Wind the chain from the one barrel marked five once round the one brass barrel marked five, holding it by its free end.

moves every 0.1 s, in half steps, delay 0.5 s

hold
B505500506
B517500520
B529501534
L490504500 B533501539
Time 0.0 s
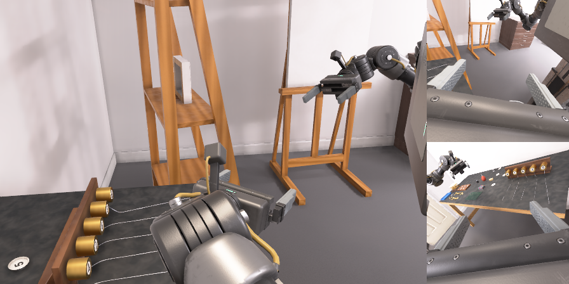C523 R577581514429526435438519576110e682589541 L518581393547519586587507451110e530579285

B525501529
hold
L513494499
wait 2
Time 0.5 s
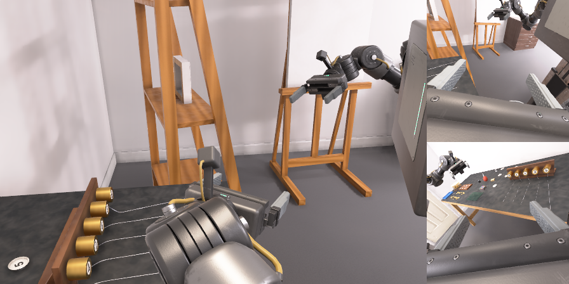C523 R559581513434526429432519571110e662589548 L510581387540519590591507458110e531579281

hold
hold
hold
hold
hold
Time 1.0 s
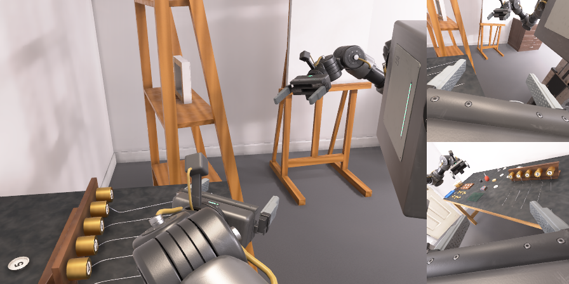C523 R556581513436526428430519569110e656589550 L509580386538519590591507460110e531579280

hold
R484512500503506498490
R469524499508512493468
R451538499513518490500
R436552500516522488460
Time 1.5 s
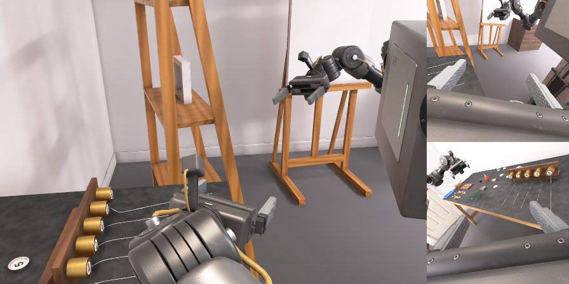C523 R555581513436526428430519569110e656589550 L509581386538519590591507460110e531579280

R422566501518528487469
R417574500520530486460
R415578501518528487471
R418578502518526487500
R418580502516526488500
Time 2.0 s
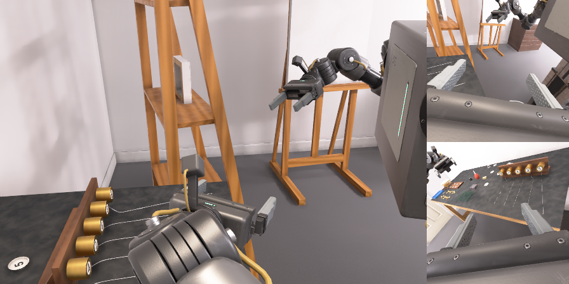C523 R545589512430536438440517578067e651589553 L508581386538519590591507460110e531579280

R422578501516524488500
R424578500515522489500e410566464
R426576499513522490500
R429578497511520491500
R434578499511516491500
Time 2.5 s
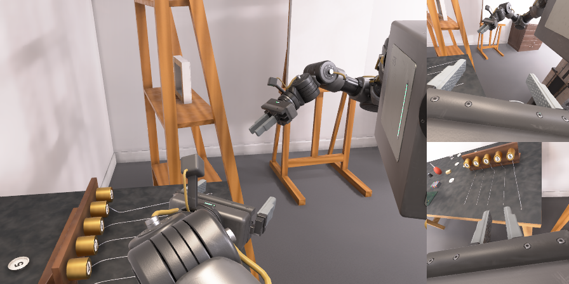C523 R524609512423552462461510592024e632594556 L508581386538519590591507460110e531579280

R440580500508512493500
R445580502505508497500
R456576500
R468570500502502499500
R477558500
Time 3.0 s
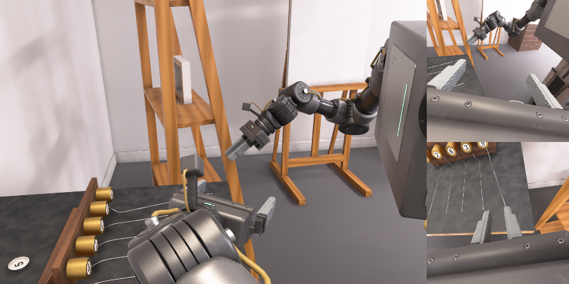C523 R505629512423561482478502598024e613610545 L508581386538519590591507460110e531579280

R484544500
R493524500
hold
R500500500
hold
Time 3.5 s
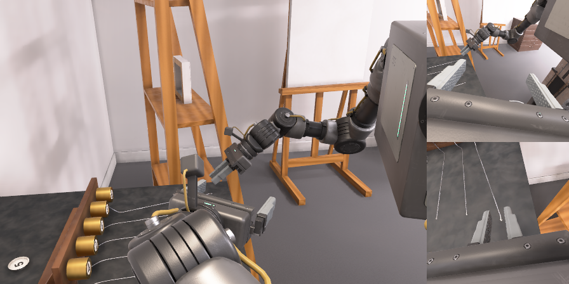C523 R494647512424563486481500598024e608619533 L508581386538519590591507460110e531579280

hold
R498504501
R497508499
R499510498
R499510498
R497512499
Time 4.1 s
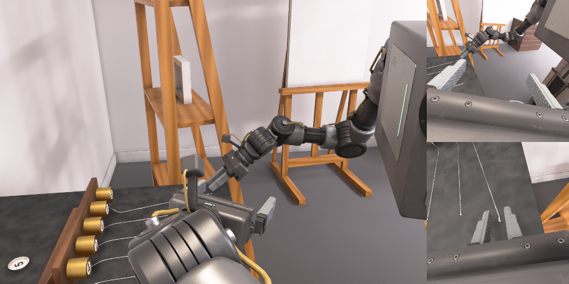C523 R493650512424563486482500598024e608620532 L508581386538519590591507460110e531579280

R497512499
R499512498
R498510497
R496510498e499508487
R496510498
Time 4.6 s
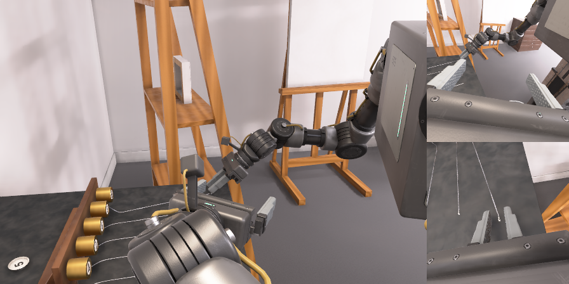C523 R493652512424563486482500598024e608621531 L508581386538519590591507460110e531579280

R497512499
R500500500
hold
hold
hold
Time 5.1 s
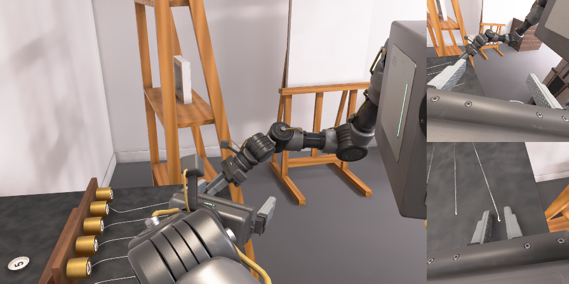C523 R492655511424563486482500598024e608622528 L508581385538519590591507460110e531579280

hold
hold
R501500502500500500482
hold
hold
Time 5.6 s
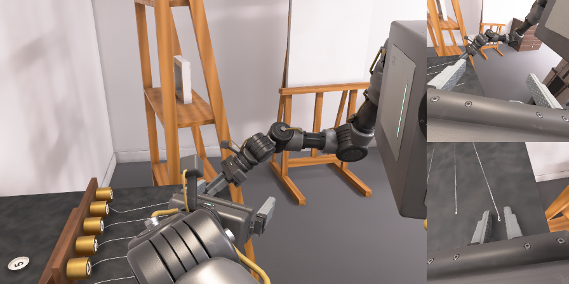C523 R492655511424563486482500598024e608622529 L508581385538519590591507460110e531579280

R500502500
hold
hold
hold
hold
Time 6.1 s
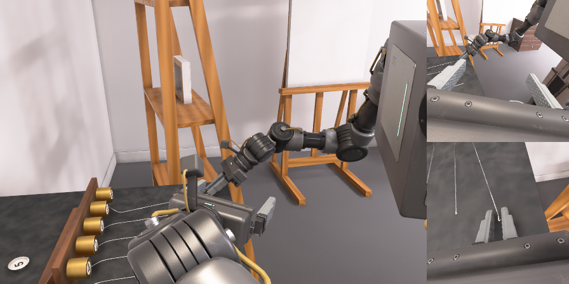C523 R492655511424563486482500598003e608622529 L508581385538519590591507460110e531579280

R495486496
R491466492
R480442486
R474432478500502500500
R464424470499506503500
R458420464499512503500
R453420458499514503500e420494475
R449420456499516503500e413494465
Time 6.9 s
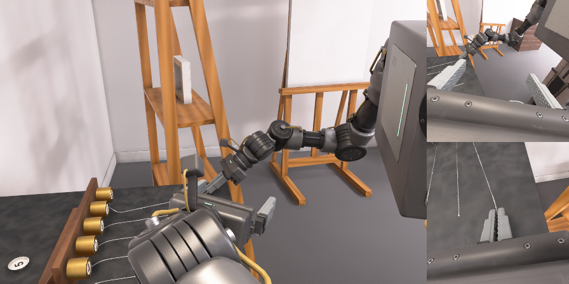C523 R491650510424563486482500598003e605621530 L508581386538519590591507460110e531579280

R445424453499518503500
R442424453500518504500
R440424452500514504500
R440422452499510503500e399472441
R439418450499506503500e397464435
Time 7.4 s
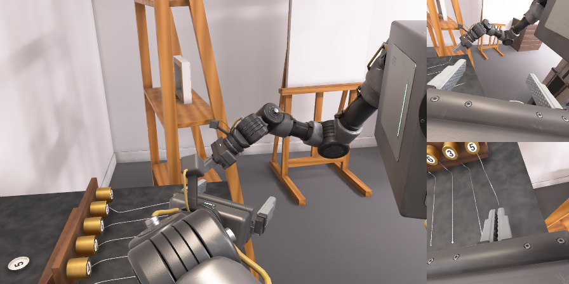C523 R481630502421561492490500600003e587618526 L508581386538519590591507460110e531579280

R438418448499502503500e404456438
R437418447500496504500e413448446
R436422449500494504500e425442458
R435422452502492503500
R433420456500492504500
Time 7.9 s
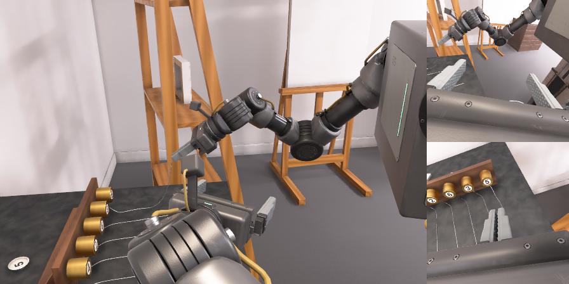C523 R466610489419559502503501600003e562612513 L508581386538519590591507460110e531579280

R430424462499494503500
R426428472499496503500
R424434481
R427442494
R432446507
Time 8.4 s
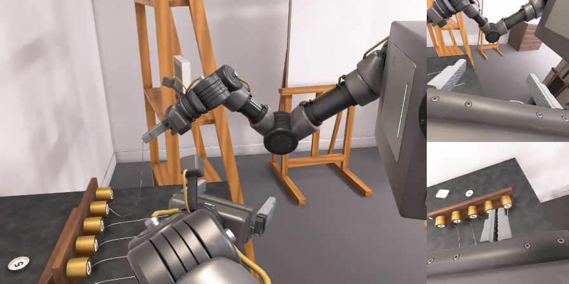C523 R449590476417556499499500600003e542596503 L508581386538519590591507460110e531579280

R440452521499502503500
R452456542499506503500e485448506
R462460562501508502500
R469474578500512500500
R472488591498514501500
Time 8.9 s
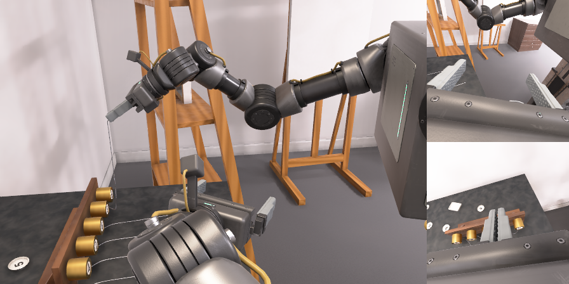C523 R430573470417555497496500600003e530574501 L508581385538519590591507460110e531579280

R477506596499514503500
R483518602501514502500
R492530606500514500500
R501540606500516500500e520518539
R510554601500516500500e525532539
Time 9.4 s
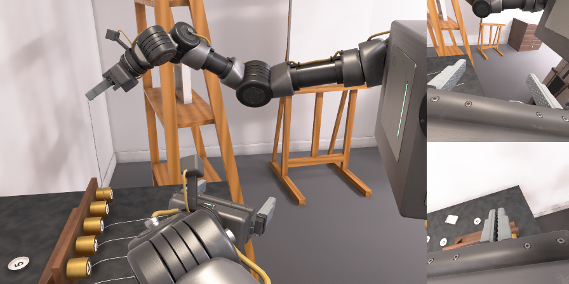C523 R419563484417555502503500600003e527562505 L508581385538519590591507460110e531579280

R517566592500514500500e529538541
R529570582500512500500e538550545
R544574572499510498500
R561576557501510497500
R570580540500508496500
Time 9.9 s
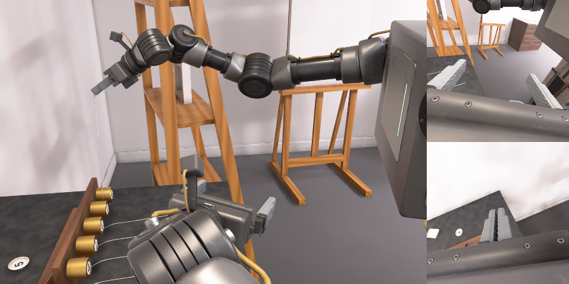C523 R416570510417555513516500599003e532564515 L508581386538519590591507460110e531579280

R566588515500506496500
R559596494500502496500
R551600477500500496500e552568507
R547600470498498497500e549564501
R542598457498496497500e545556497
